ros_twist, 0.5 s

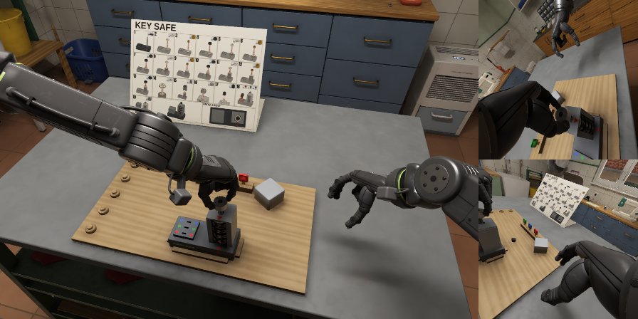R 508 -268 141, -17 37 -91, 91 42 0, 57, tips 13 5 104, 20 74 105, 5 74 105, -8 33 55, -18 32 50. L 452 -41 162, 0 0 -100, -71 71 0, 13, tips 12 -22 104, 12 -57 105, 6 -38 53, -9 -36 47, -19 -35 43. Base. Camera 82 -174 638, 70 18 -69, 24 -97 -1

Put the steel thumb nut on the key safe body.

right_twist: {linear: {x: 0.000, y: 0.000, z: 0.000}, angular: {x: 0.00, y: 0.00, z: 0.00}}
right_gripper: {position: 0.057}
right_thumb: {thumb_x: 0.000, thumb_y: 0.000, thumb_z: 0.000}
right_index: {index_x: 0.000, index_y: 0.000, index_z: 0.000}
right_middle: {middle_x: 0.000, middle_y: 0.000, middle_z: 0.000}
right_ring: {ring_x: 0.000, ring_y: 0.000, ring_z: 0.000}
right_little: {little_x: 0.000, little_y: 0.000, little_z: 0.000}
left_twist: {linear: {x: 0.000, y: 0.000, z: -0.023}, angular: {x: 0.00, y: 0.00, z: 0.00}}
left_gripper: {position: 0.000}
left_thumb: {thumb_x: 0.000, thumb_y: 0.000, thumb_z: 0.000}
left_index: {index_x: 0.000, index_y: 0.000, index_z: 0.000}
left_middle: {middle_x: 0.000, middle_y: 0.000, middle_z: 0.000}
left_ring: {ring_x: 0.000, ring_y: 0.000, ring_z: 0.000}
left_little: {little_x: 0.000, little_y: 0.000, little_z: 0.000}
cmd_vel: {linear: {x: 0.000, y: 0.000}, angular: {z: 0.000}}
